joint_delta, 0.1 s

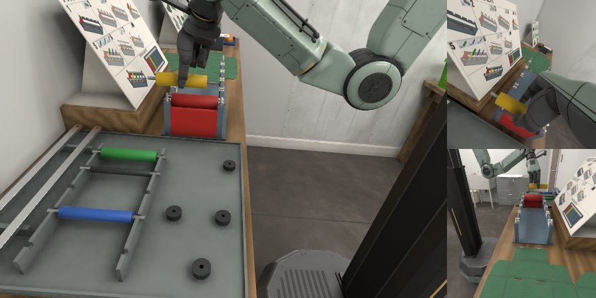R joints 4 11 112 -35 -105 74, 567 -141 1032, 20 4 -98, 2 -100 -4, 14, tips 19 34 149, 20 79 150, 8 54 76, -14 52 68. Torso joints 781. Base. Camera 485 516 1268, -4 -83 -55, -100 0 8

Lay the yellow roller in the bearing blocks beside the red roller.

R575494520514528434487t501515496i502487497m500500500r500500500 B500500500
